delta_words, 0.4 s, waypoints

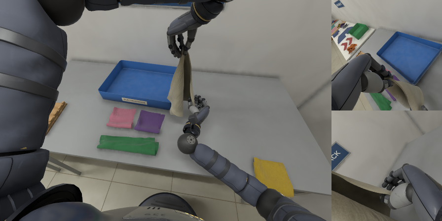R 127 448 416, -26 7 96, 96 0 26, 14, tips 15 32 124, 21 61 125, 4 61 125, -12 62 122, -28 64 109. L 59 237 444, 8 99 11, 82 -1 -57, 0, tips 15 -40 125, 22 -53 126, 4 -51 126, -13 -46 121, -28 -49 109. Base. Head 10 52. Camera 645, 0 79 61, 100 0 0

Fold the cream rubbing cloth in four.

R right 5 down 14 near 13 tipaway 0 open 1t500500500i500500500m500500500r500500500l500500500 L right 0 open 1t501479491i498513495m500506497l500499500 B500500500 E500500
